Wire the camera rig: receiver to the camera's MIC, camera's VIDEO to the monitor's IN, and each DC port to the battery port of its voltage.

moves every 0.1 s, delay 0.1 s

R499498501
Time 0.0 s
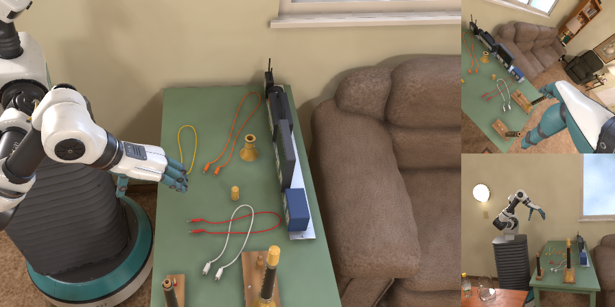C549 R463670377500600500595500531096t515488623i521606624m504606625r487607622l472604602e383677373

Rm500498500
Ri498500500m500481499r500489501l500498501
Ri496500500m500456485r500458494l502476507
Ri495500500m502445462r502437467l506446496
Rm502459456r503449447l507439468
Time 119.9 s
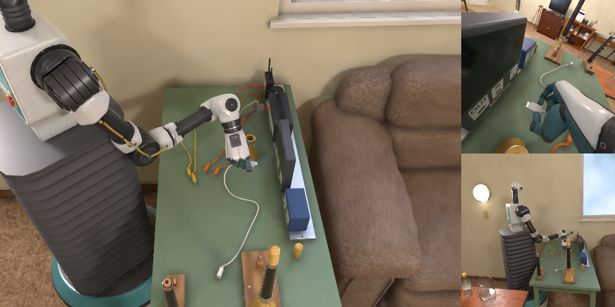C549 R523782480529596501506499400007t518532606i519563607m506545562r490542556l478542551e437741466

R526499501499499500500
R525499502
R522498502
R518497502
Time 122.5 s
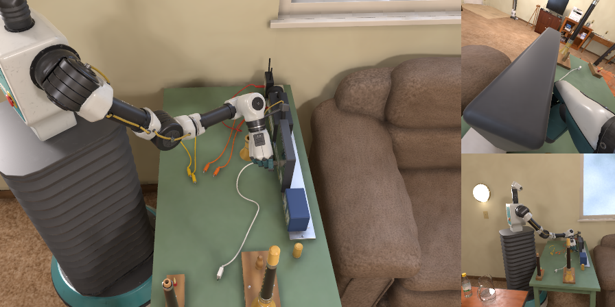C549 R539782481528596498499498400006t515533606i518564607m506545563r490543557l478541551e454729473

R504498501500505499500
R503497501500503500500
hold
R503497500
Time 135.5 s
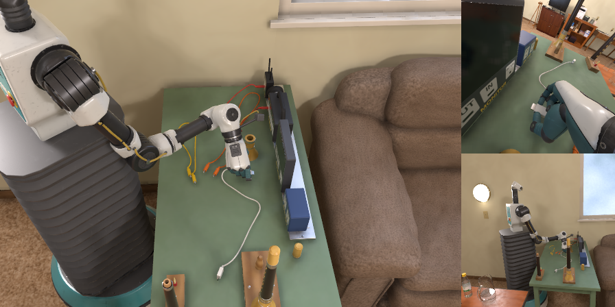C549 R520788475529596502505500400007t517532607i518563608m506545563r490543556l478542551e434743461

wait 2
R499504501
R499509501
R499511501
R499508500t501508496i501493496
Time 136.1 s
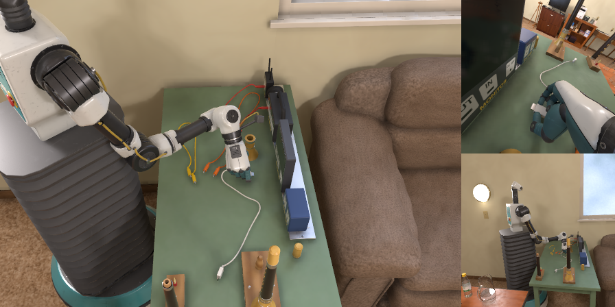C549 R520791475529596502505500400007t517532607i518563608m506545563r490543556l478542551e434743461

Rt500503499i500497499
R498500500t500499500i500501500
Rt500498500i500502500
Rt500498500
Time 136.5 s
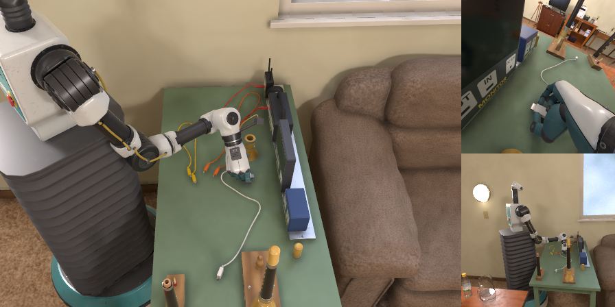C549 R520792475529596502505500400009t517531607i518565608m506545563r490543556l478542551e434743461

hold
hold
Rm500499503r500499502l500499501
Rm500499507r500497503l501497503
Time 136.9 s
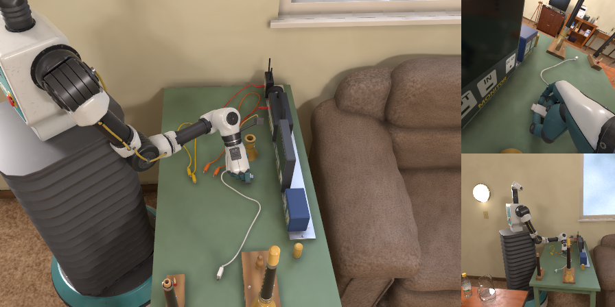C549 R520792475529596502505500400010t517530607i518565608m506545564r490543556l478542551e434743461

Rm500498507r500498506l500499504
Rm500500506r500499504l501499503
Rm500500505r500500503l501499506
Rr500500502
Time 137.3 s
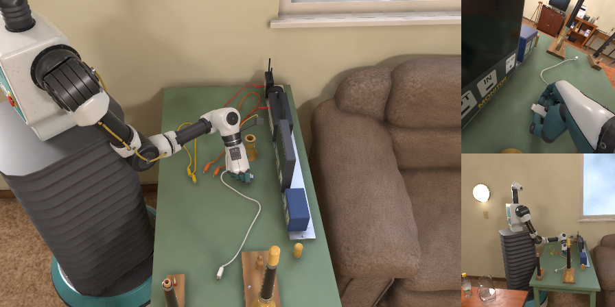C549 R520792475529596502505500400010t517530607i518565608m507543573r490540562l479539557e434743461

Rr500500502
Rr500500502
Rr500500502
Rt501498500i500501500r500500502
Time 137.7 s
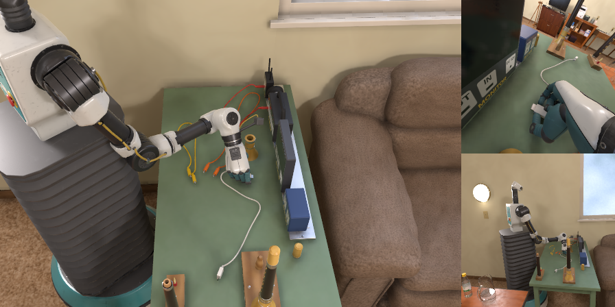C549 R520792475529596502505500400010t517530607i518565608m507543574r490540564l479539559e434743461

Rr500500502
R497499500499501499500
R495499500499503499500t500499500
R494499500500504500500
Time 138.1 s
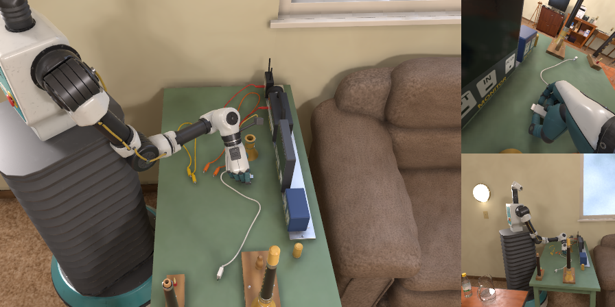C549 R519792475530595500503499400012t518528607i518566608m506543574r490540566l479539559e434743462

R494499500500504500500
R495499500500503500500
R495499500500502500500
R496499500500502500500
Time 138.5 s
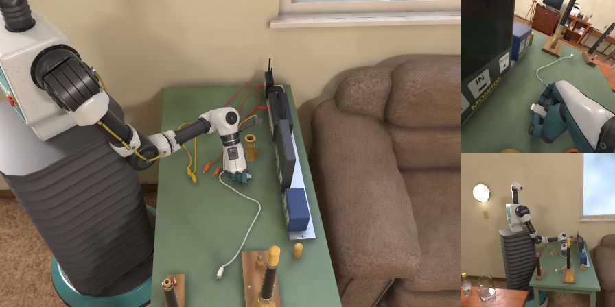C549 R517793475530595499499500400012t518528607i518566608m506543574r490540566l479539559e433743462

hold
hold
hold
Rt499497500i499504500
hold
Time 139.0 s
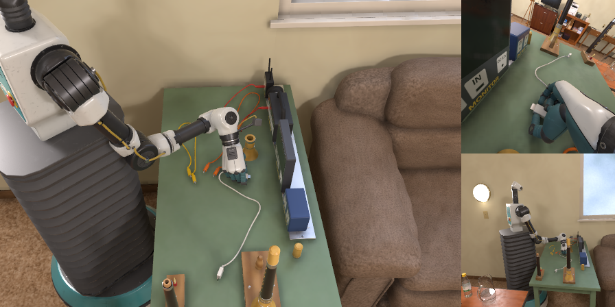C549 R517793475530595499498500400013t518527607i517567608m506543574r490540566l479539559e433743462

hold
hold
hold
R497498500500502500500
R495498500500504500500
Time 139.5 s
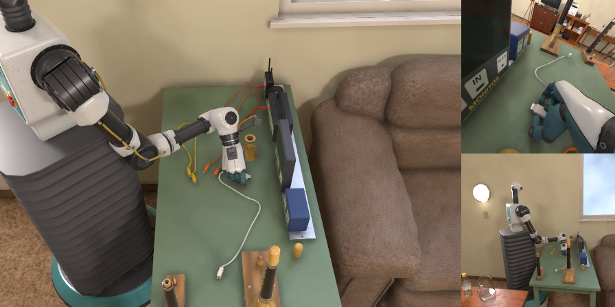C549 R517793475530595499497499400017t517525607i517570608m506543574r490540566l479539559e433743462

R494498501500505500500
R494498501500504500500
R495498501500503500500
R496498500500502500500
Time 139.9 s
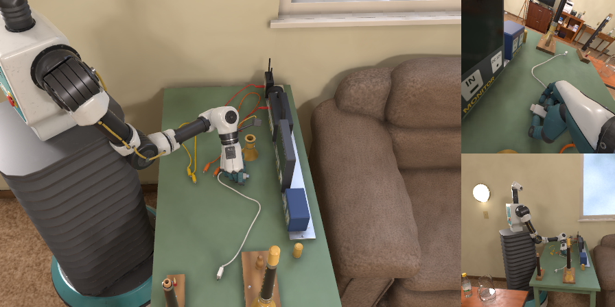C549 R515793475530595497492500400017t517525607i517570608m506543574r490540566l479539559e433742463

hold
R499498500500501500500
hold
hold
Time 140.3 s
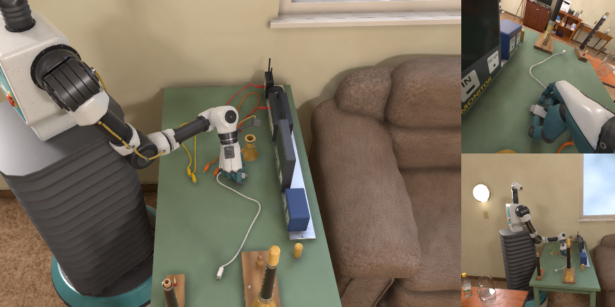C549 R515793475529596497490500400017t517525607i517570608m506543574r490540566l479539559e433742463

hold
R499493502
R498487505
R493482507
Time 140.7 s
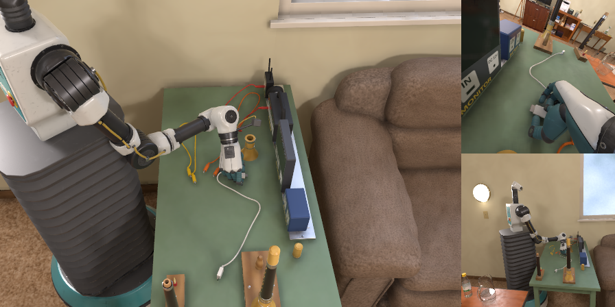C549 R515791475529596497490500401017t517525607i517570608m506543574r490540566l479539559e433742464

R488481507501499500500
R484484505
R484489503500498500500
R487492502
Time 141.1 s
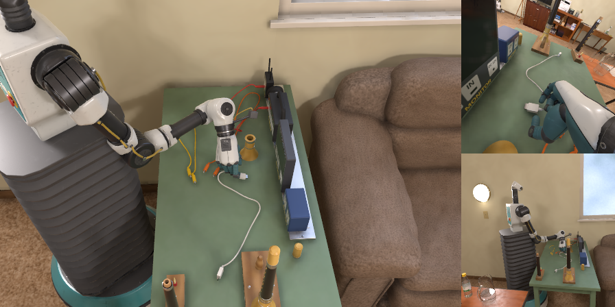C549 R510785478529596498491501400017t517525607i517570608m506543574r490540566l479539559e428743465

R490495502
R494497501
hold
hold
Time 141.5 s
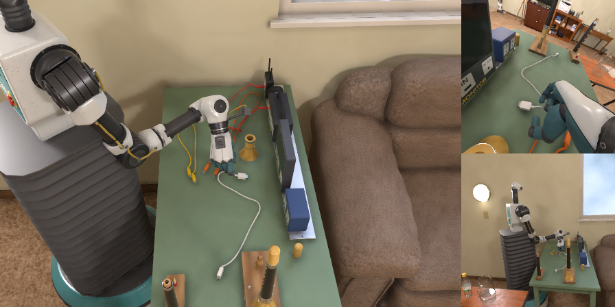C549 R507784478529596498492500400017t517525607i517570608m506543574r490540566l479539559e426744465

hold
hold
R502499499500498503500
R505500497500497506500
R508502495500495509500
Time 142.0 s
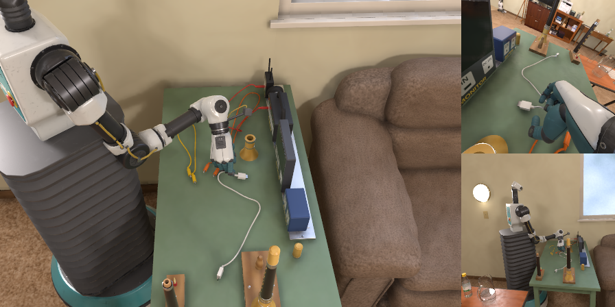C549 R508784477524597499495500400017t517525607i517570608m506543574r490540566l479539559e428744464

R509503494500494511500
R509503494500494511500
R508503495500495509500
R505508497500497506500
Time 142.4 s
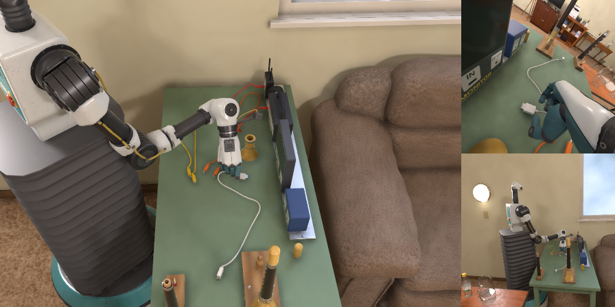C549 R512787475510599500503500400017t517525607i517570608m506543574r490540566l479539559e435742463

R502512499501498503500
R500512499
R499510499500500500500
hold
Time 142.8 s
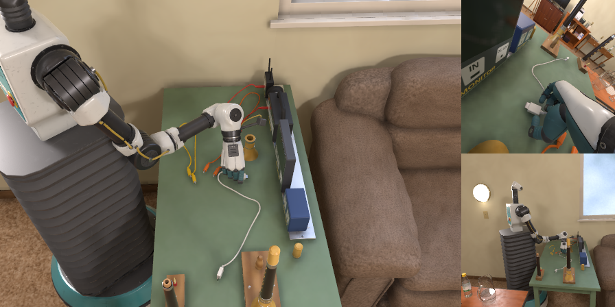C549 R512792475508600500504500400017t517525607i517570608m506543574r490540566l479539559e436742462

hold
hold
Rt501505500i501495500
hold
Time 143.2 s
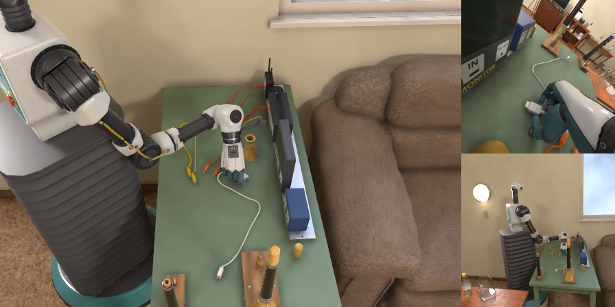C549 R512792475508600501504500400013t517527607i517567608m506543574r490540566l479539559e436742462

Ri501494500
Ri500494500
Ri501494500
Rt500501500i501497500
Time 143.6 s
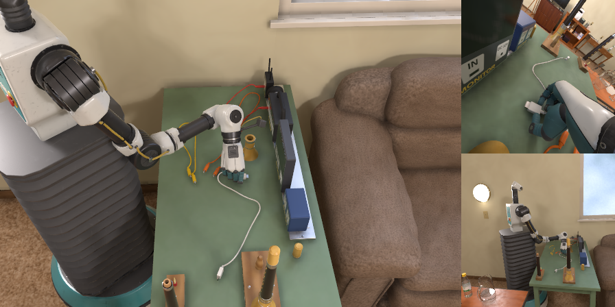C549 R512792475508600501504500400008t518529607i518561609m507543574r490540566l479539559e436742462

Rt500500498i501498498
Rt500503497i501496496m500500497r500500497l500501498
Rt500506497i501493496l501500497
Rt500508498i501492497m500500497r500500497l501500497
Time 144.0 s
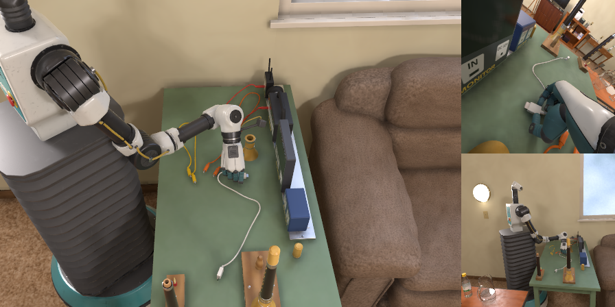C549 R512792475508600501504500400007t518530606i519561607m507543572r490540564l479539558e436742462

Rm500500497r500500497l501500497
Rt500507497m500500497r500500497
Rm500500497r500500497l500500498
Rm500500497r500500497l500500498
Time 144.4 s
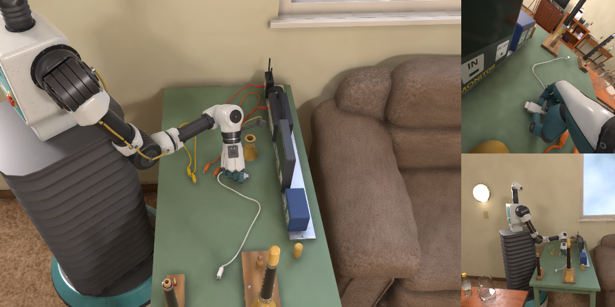C549 R512792475508600501504500400007t518531607i518561608m507543568r491540560l479539554e436742462

hold
R499499500i501491495m500500497r500501498l500501498
hold
hold
R499499500m500501498r499501499l500501499
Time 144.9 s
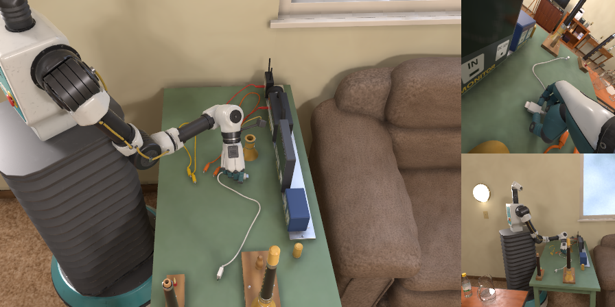C549 R512792475509600501504500400007t518531607i518561608m507544564r491541558l479540552e436742462

hold
hold
R500491500r500501499l500501499
R502482501
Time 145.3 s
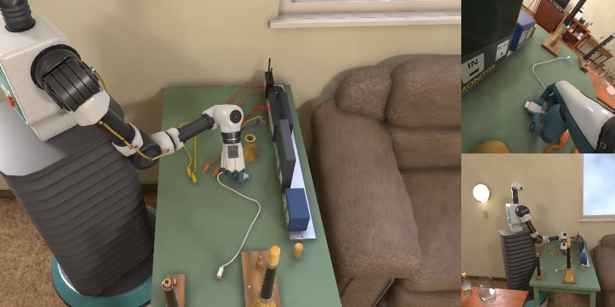C549 R512791475508600501504500400007t518531607i518561608m507545563r490542557l478541551e436742462

R506477504499499496500
R509479508499497492500
R508485509499497490500
R507491508499497491500
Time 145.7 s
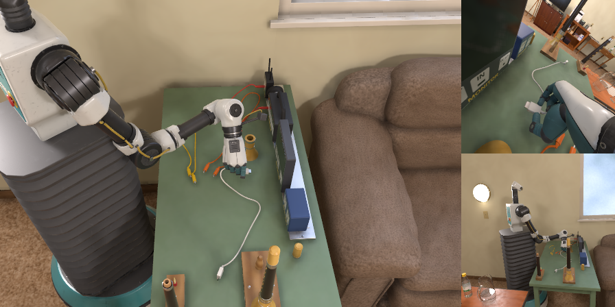C549 R515784477515599500506499400007t518531607i518561608m507545563r490542556l478542551e436741464

R505496506499498493500
R503497504500499495500
R502498502
hold
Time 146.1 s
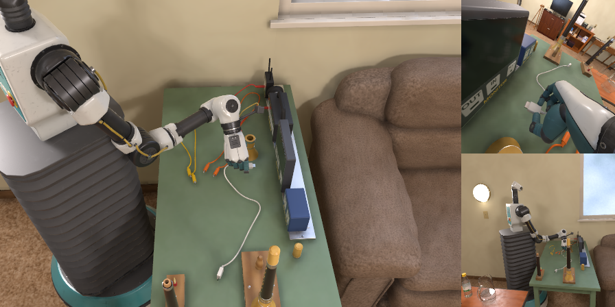C549 R518783479524597500508498400007t518531607i518561608m507545563r490542556l478542551e434742465

R499498500
hold
hold
hold
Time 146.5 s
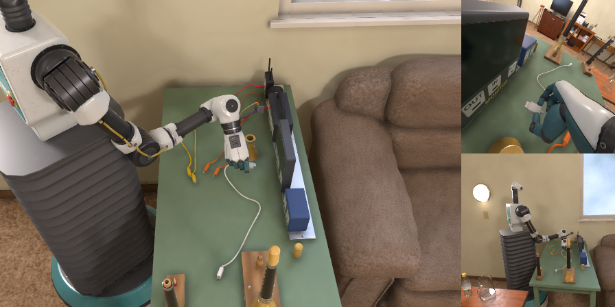C549 R518783479524597500508498400007t518531607i518561608m507545563r490542556l478542551e434742465

R508498501
R517498502499500499500
R525497502
R525498502
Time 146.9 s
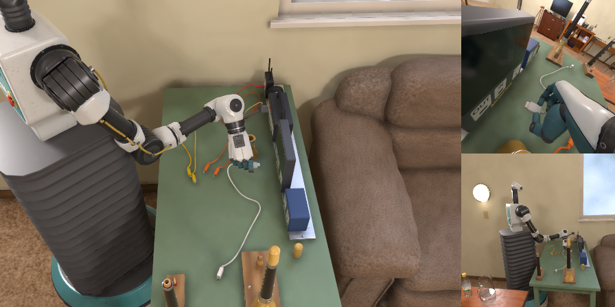C549 R525783479525597499508497400007t518531607i518561608m507545563r490542556l478542551e440739466

R525497502
R522497502
R518497502
R514498501
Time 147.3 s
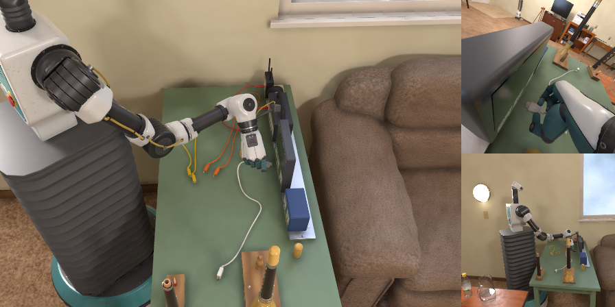C549 R534782480525597499508497400007t518531607i518561608m507545563r490542556l478542551e448735469

R511498500
R508498500
R504497501
hold
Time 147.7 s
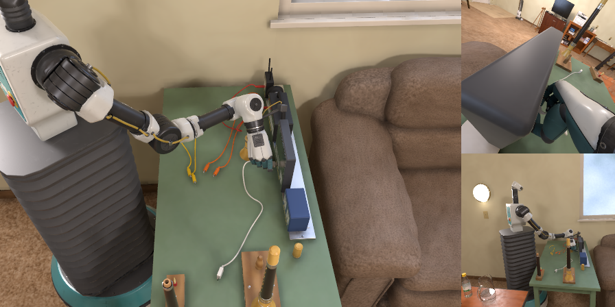C549 R537782480525597499508497400007t517531607i518561608m507545563r490542556l478542551e451732470

hold
hold
hold
hold
R501498500t501514493i503484491m500500501r500500501l500499501
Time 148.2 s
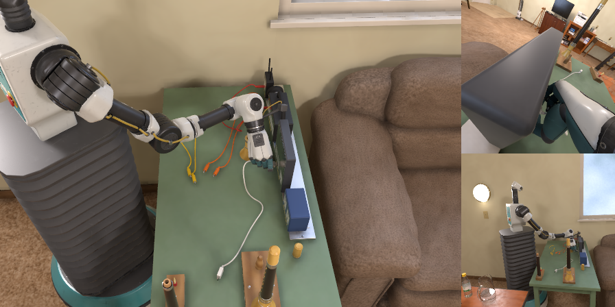C549 R537782480525597499508497400007t517531607i518561608m507545563r490542556l478542551e451732470

R502498500t503523486i506476483m500500502
R504498501500502499500t504528481i505472477m500500501
R505498502500504499500r500501499l501501500
R504498501500505500500t507530479i506470476m500500499
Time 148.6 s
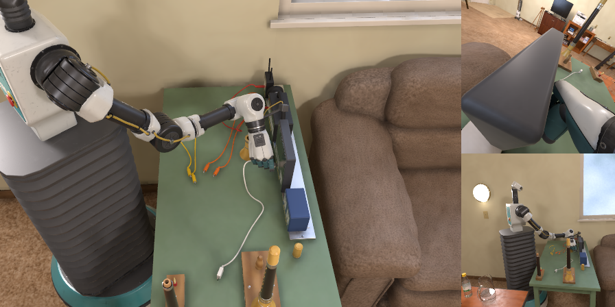C549 R538782480525597498505497400007t514532607i519562609m507545564r490542557l478541551e453731471

R505498501500505500500
R505498500500504499500
R505498500500503499500
hold
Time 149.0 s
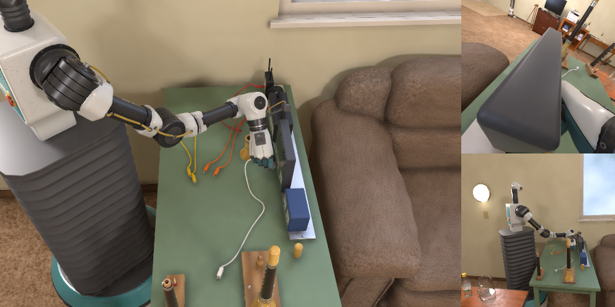C549 R538782480525597497500497400006t513533607i518562609m507544563r490543556l479542551e455729473

hold
hold
hold
R495499499501499496500
R485500498501498493500
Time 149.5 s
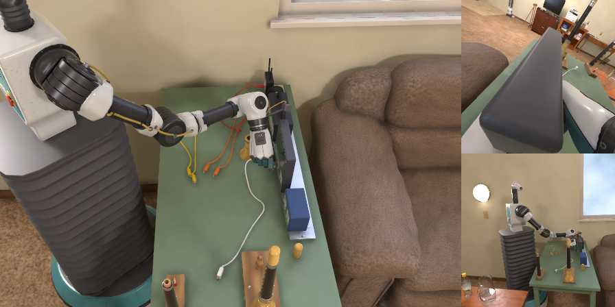C549 R538782480527596497500497400006t514533607i518562609m507544563r490543556l479542551e454730472

R480501497501496491500
R482499499501496489500
R486498499500497490500
R490499500500497493500
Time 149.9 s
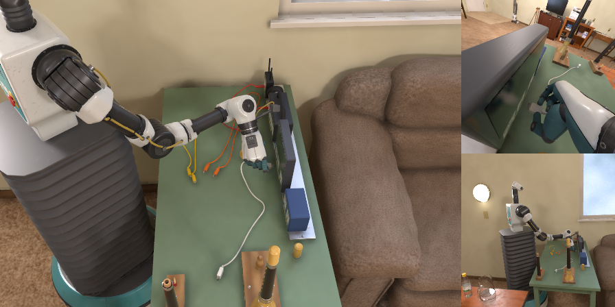C549 R533783480538592500504498400006t517532607i518562609m507544563r490543556l479542551e442738467

hold
R498499499
hold
hold
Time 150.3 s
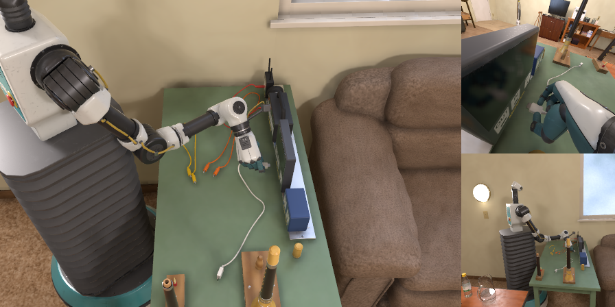C549 R531783479542591500506498400006t517532607i518562609m507544563r490543556l479542551e440739466

R499498500
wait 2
R503497502499499498500
R507495503498497497500
R509494503498496498500
